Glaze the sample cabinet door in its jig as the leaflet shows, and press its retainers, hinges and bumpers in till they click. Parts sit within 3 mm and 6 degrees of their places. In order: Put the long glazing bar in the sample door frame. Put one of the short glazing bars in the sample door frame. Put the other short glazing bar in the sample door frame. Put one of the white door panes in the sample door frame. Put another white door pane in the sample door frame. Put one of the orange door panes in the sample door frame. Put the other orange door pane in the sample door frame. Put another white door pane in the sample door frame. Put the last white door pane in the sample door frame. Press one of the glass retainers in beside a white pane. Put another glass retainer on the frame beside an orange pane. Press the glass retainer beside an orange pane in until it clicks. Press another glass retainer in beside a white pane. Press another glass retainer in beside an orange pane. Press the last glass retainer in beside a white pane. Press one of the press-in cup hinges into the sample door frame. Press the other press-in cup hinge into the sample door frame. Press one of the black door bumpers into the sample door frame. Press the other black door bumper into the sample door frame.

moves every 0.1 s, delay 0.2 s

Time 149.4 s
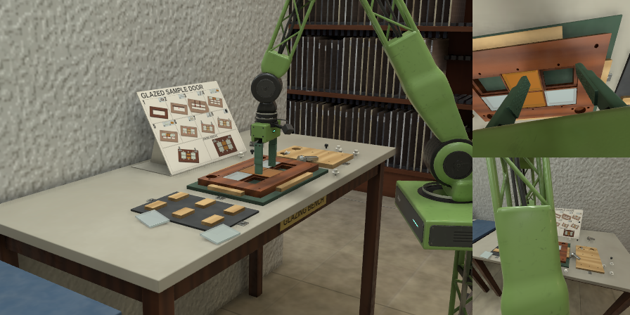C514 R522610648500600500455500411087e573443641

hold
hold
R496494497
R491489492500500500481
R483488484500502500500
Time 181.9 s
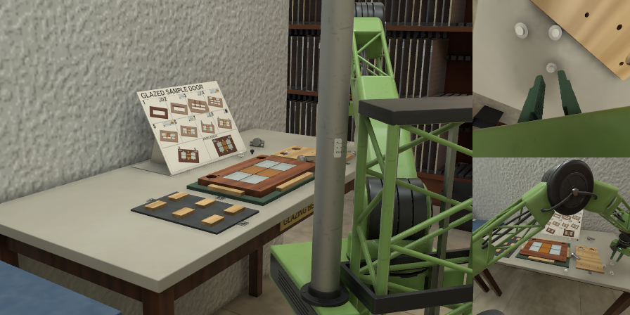C514 R599614771500600500403500474025e592503666

R500500500
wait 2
R500504501
R500508501
R500512501
R499513500
R499516500
R500516500
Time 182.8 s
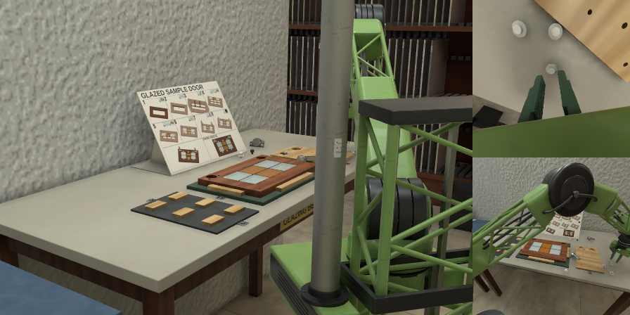C514 R599617771500600500403500474025e592504667

R500514500
R500510500
R500506500
R500503500
hold
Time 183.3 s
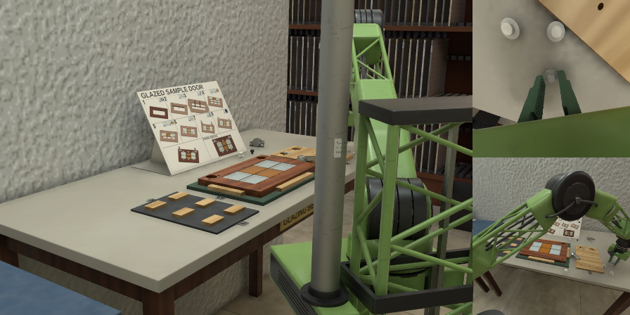C514 R599624771500600500403500474025e592508669

R500500500500500500475
hold
hold
hold
hold
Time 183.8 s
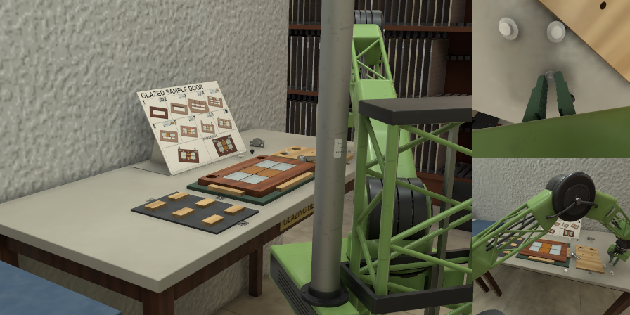C514 R599625771500600500403500474013e592508669

hold
hold
hold
R497494497
R492489493
R483485486
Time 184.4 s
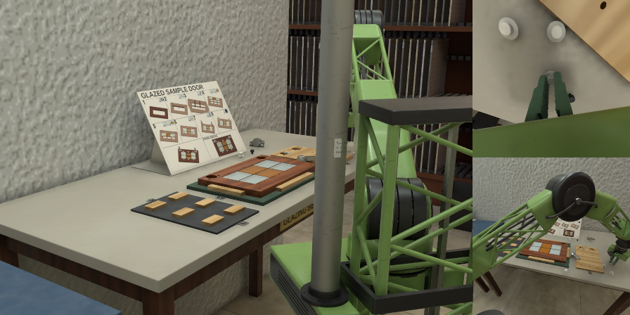C514 R599625771500600500403500474012e592508669

R476487479
R469488472
R465490468
R463492467
R464493468
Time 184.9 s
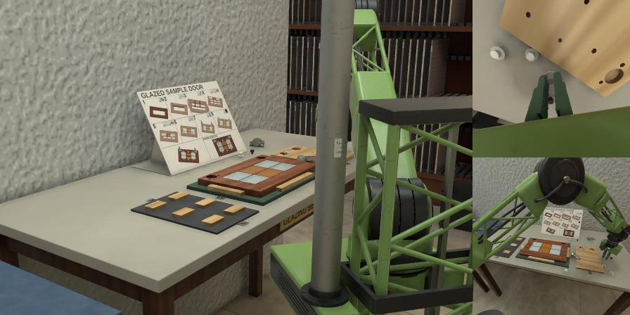C514 R587618761500600500403500474012e586497662

R463494467
R463495467
R463496467
R463497467
R463497467
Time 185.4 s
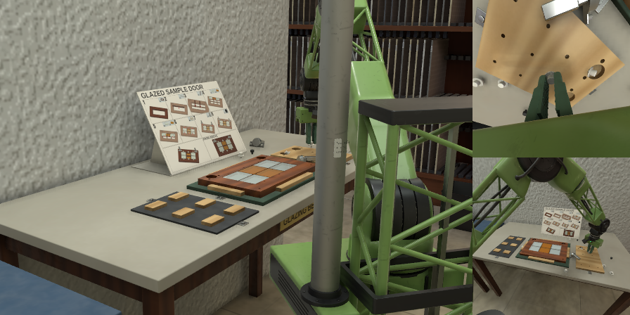C514 R567615743500600500403500474012e574483652

R463498467
R463499467
R463499467
R462499468
R463499467
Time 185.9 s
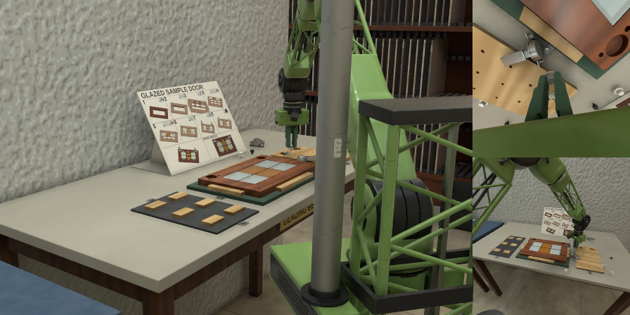C514 R546614725500600500403500474012e562473641

R463501467
R464501468
R468502472
R474502477
R482502483
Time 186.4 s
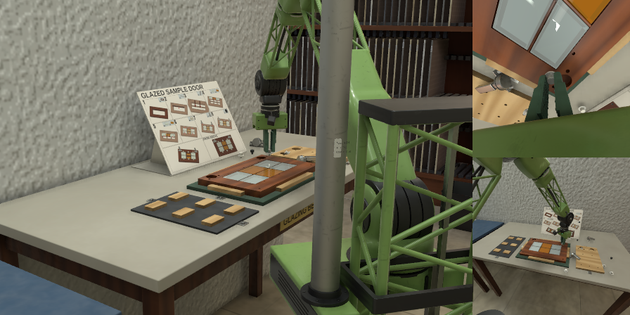C514 R526614707500600500403500474012e550467632

R487502489
R493503494
R496502497
hold
R500500500500499500500
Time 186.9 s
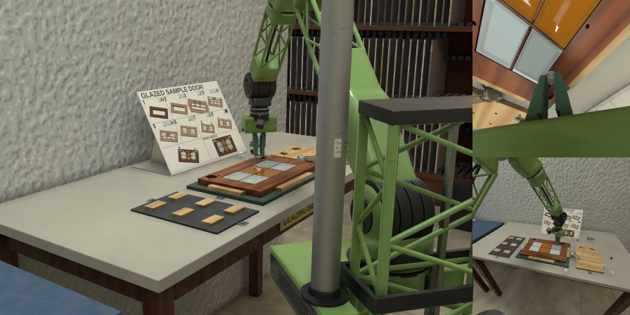C514 R518616700500600500403500474012e544465628

hold
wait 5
R500501499
R500502499
R500503499
R500504500
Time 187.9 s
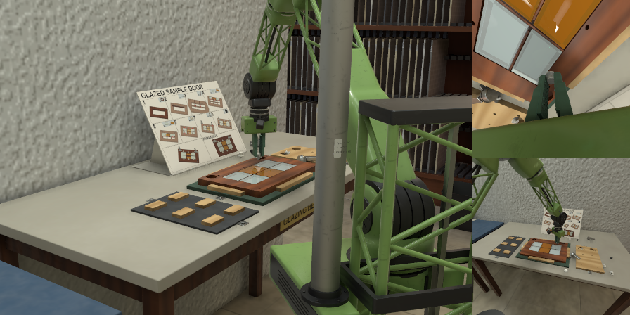C514 R518616700500600500404500473012e543465628

R500504500
R500505500
R500505500
R500505500
R500503500
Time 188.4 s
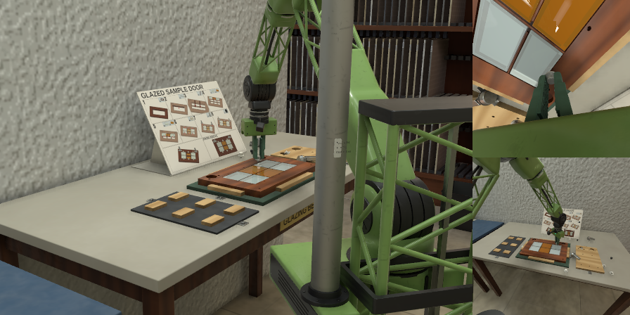C514 R518618700500600500404500473012e543466629

hold
R500501500
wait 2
R500503500
R500504500
R500506500
R500508500
R500509500
hold
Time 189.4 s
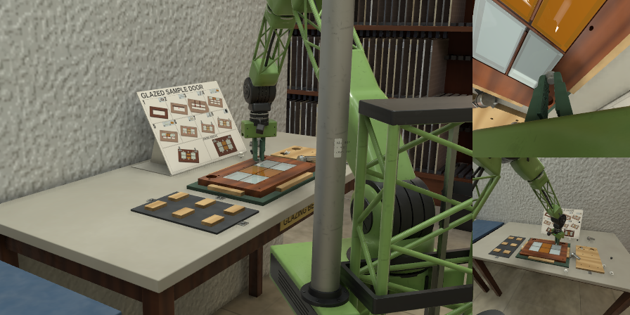C514 R518619700500600500404500473012e543467630

R500509500
R500508500
R500506500
R500503500
R500501500
R500499500
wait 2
R500499500500500500511
hold
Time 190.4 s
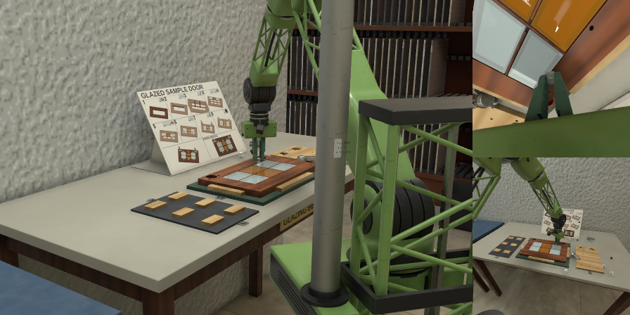C514 R518620700500600500404500473012e543467630

R500499500
hold
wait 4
R500492500
R500485501
R503483505499498498500
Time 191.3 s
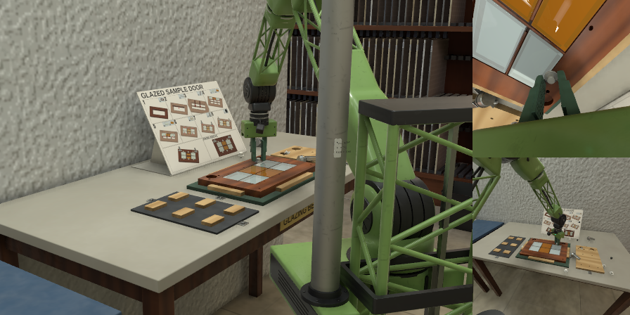C514 R518619700500600500404500473023e543467630

R505486511497494496500
R508490516496490495500
R511493519494487493500
R512497521493485492500
R511499520494485491500
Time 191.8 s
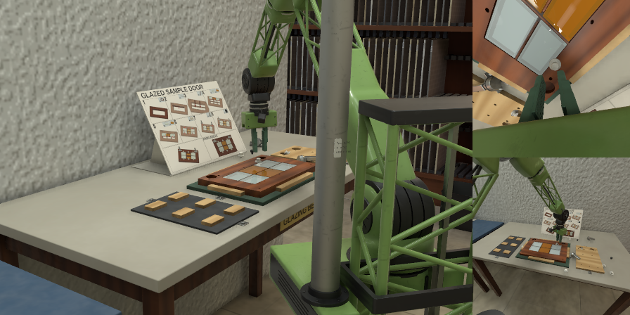C514 R520612704505600497406503465023e544466629

R511499519494485491500
R510499518494485492500
R510501519494485492500
R511499518494485491500
R510501518493485491500
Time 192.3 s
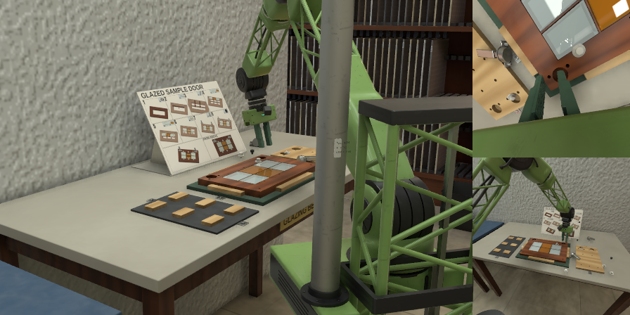C514 R526610715522597488421510439023e541475638

R510500518494485491500
R510501518494485491500
R510500518494485492500
R510502519494485492500
R510501519494485491500
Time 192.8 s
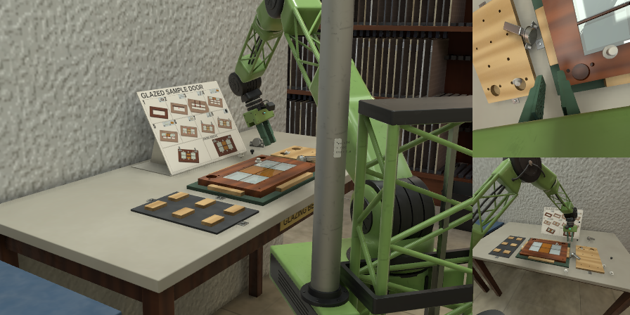C514 R532610725541590486443513419023e537485646

R509501520494485491500
R510502521494485492500
R511502521494485492500
R510503522494485491500
R509503519495487492500
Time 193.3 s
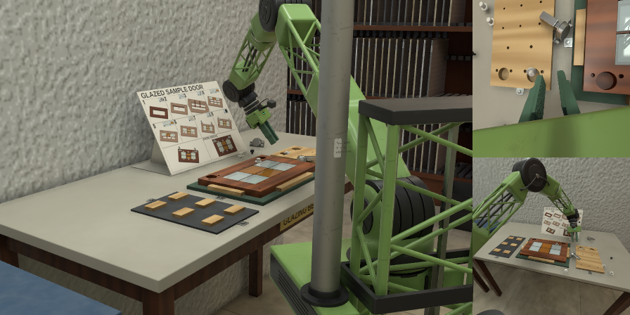C514 R537611735557581489470508405023e534494652

R507504517496489494500
R506503513497492496500
R504504508498495497500
R503503504499497498500
R501502502499498499500
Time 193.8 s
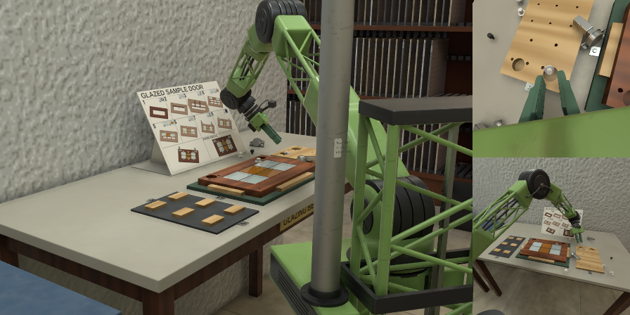C514 R542612745568573496493501400023e532502657

R500501501500499499500
hold
hold
hold
hold
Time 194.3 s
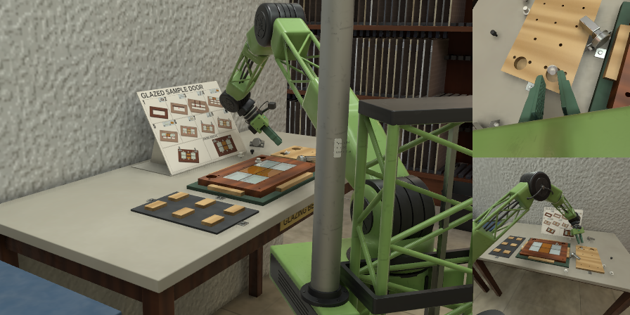C514 R543614746570571497496500400023e531504658

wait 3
R503503500
R505506499500500501500
R508509499
R509509500500501501500
R510511500
R510512500
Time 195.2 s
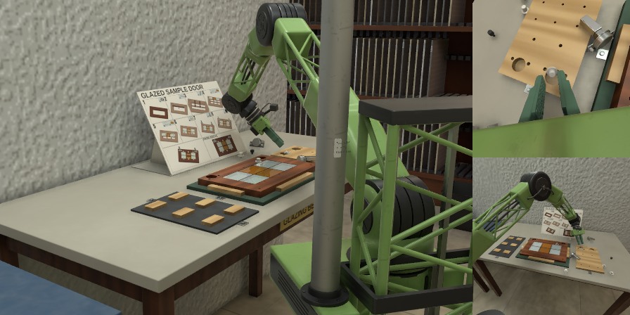C514 R545616746569572497496500400023e532504659

R509510499
R507508500
R505504500
R503503500
hold
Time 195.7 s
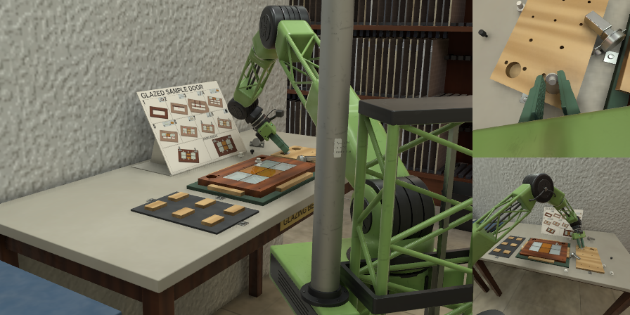C514 R550621746569572497495500400023e535505661

hold
R499500500500500500477
hold
R500500500
hold
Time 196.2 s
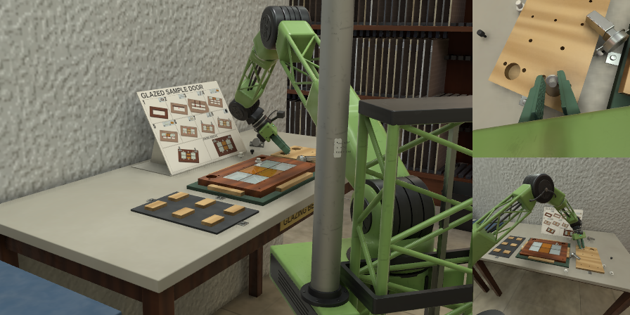C514 R550622746569572497495500400022e535506661

hold
hold
hold
hold
R500492500
R499483499
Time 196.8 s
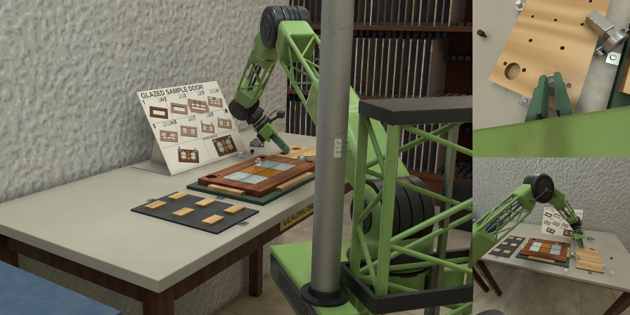C514 R550622746569572497495500400012e535506661

R495478492500499502500
R490480484500499504500
R484484473499500510500
R478490465498500516500
R475493462499501519500
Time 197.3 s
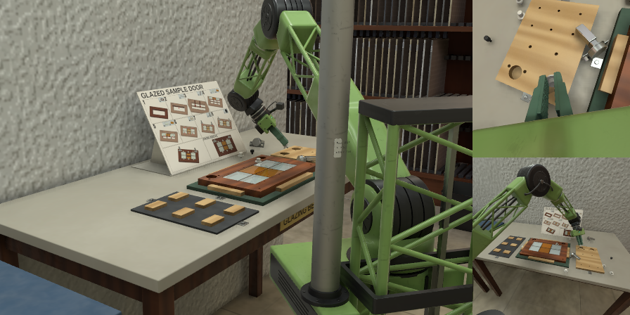C514 R547613741566575497496500400012e535498656

R474495463499501520500
R475498464500502520500
R475499464500503520500
R474500464501504519500
R473500463501505519500
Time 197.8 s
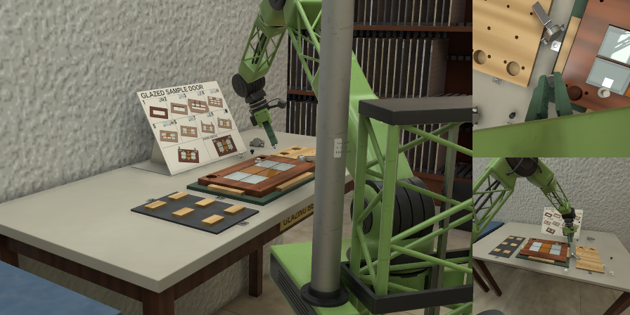C514 R534610721537593496495498400012e539479641

R472500461502506519500
R472501459503506519500
R471502456503507517500
R470503456503508515500
R474506461503507512500
